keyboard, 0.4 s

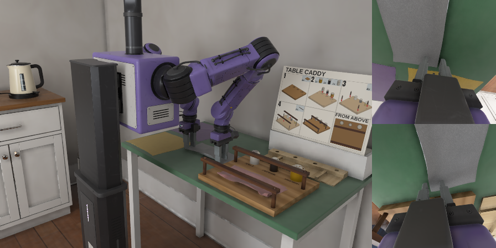R 160 542 1277, 3 100 2, 75 -4 66, 30. L 24 542 1424, 2 100 2, -75 3 -66, 30. Base. Camera 567, 0 29 96, 100 -1 0

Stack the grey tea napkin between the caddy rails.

R> f5 L> f5
